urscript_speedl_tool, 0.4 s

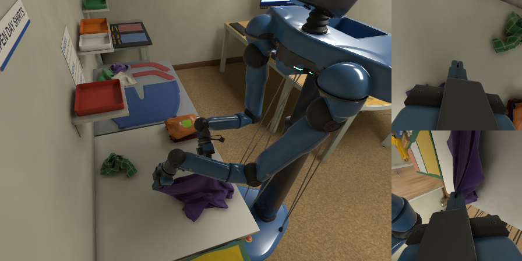R 96 895 688, 21 65 -73, -24 76 61, 4. L -155 894 585, -45 89 0, -29 -14 95, 3. Base. Camera 1023, 2 68 73, 100 -3 0

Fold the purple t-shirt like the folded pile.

speedl(in_tool([-0.013, 0.180, 0.019, -0.03, -0.08, 0.05]), a=5) # right
rq_move(240) # right
speedl(in_tool([-0.082, 0.085, 0.141, 0.33, -0.03, 0.07]), a=5) # left
rq_move(255) # left
set_base([0.000, 0.000, 0.000])
